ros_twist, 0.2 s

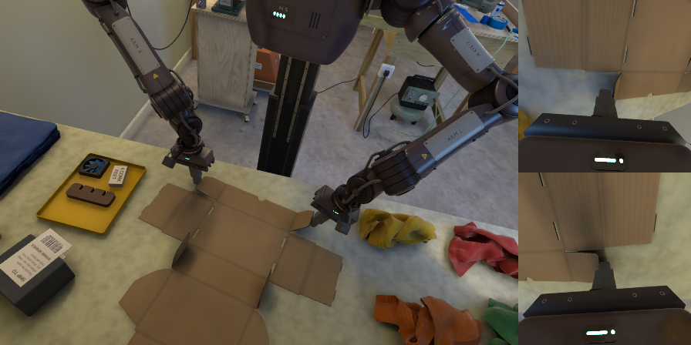R 365 -153 21, 1 13 -99, -4 -99 -13, 0. L 380 209 47, -1 -33 -94, -4 -94 33, 0. Base. Camera 897 148 741, -66 -15 -74, -34 93 12

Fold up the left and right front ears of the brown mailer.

right_twist: {linear: {x: 0.002, y: 0.001, z: -0.001}, angular: {x: 0.00, y: 0.00, z: 0.00}}
right_gripper: {position: 0.000}
left_twist: {linear: {x: -0.003, y: -0.105, z: 0.035}, angular: {x: -0.32, y: 0.00, z: -0.01}}
left_gripper: {position: 0.001}
cmd_vel: {linear: {x: 0.000, y: 0.000}, angular: {z: 0.00}}
